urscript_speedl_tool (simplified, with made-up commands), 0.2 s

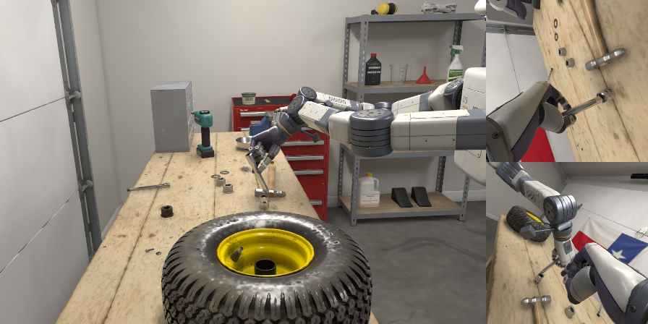R 134 316 1337, -29 82 -50, -42 -58 -70, 0, tips 21 44 80, 17 48 125, 6 43 74, -10 40 67, -22 38 59. L 34 382 1199, -46 71 -53, 56 -23 -80, 4, tips 17 -33 125, 16 -58 125, 7 -45 62, -10 -43 56, -22 -42 51. Base. Camera 511, -1 29 96, 100 2 0

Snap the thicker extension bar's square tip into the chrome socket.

right: speedl(in_tool([0.000, 0.000, 0.000, 0.00, 0.00, 0.00]), a=5)
right: rq_move(255)
right: set_thumb([0.000, 0.000, 0.000])
right: set_index([0.000, 0.000, 0.000])
right: set_middle([0.000, 0.000, 0.000])
right: set_ring([0.000, 0.000, 0.000])
right: set_little([0.000, 0.000, 0.000])
left: speedl(in_tool([0.003, -0.006, 0.002, -0.11, -0.12, -0.09]), a=5)
left: rq_move(255)
left: set_thumb([0.000, 0.000, 0.000])
left: set_index([0.000, 0.000, 0.000])
left: set_middle([0.000, 0.000, 0.000])
left: set_ring([0.000, 0.000, 0.000])
left: set_little([0.000, 0.000, 0.000])
set_base([0.000, 0.000, 0.00])
